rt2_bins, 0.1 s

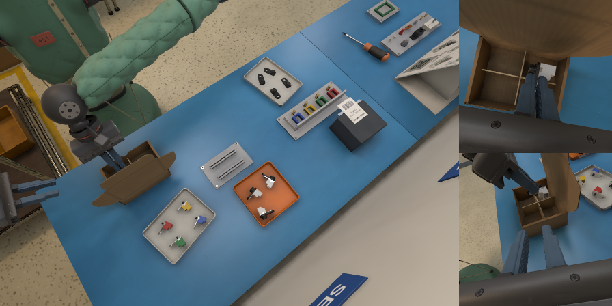R 727 -215 1052, 15 85 -50, 99 -17 0, 20. L 756 -60 1014, 48 0 -88, -1 -100 0, 5. Base. Camera 1102 27 1692, -27 24 -93, 61 79 3

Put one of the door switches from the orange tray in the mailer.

0 128 128 128 128 128 128 208 129 125 128 128 129 128 254 128 128 128
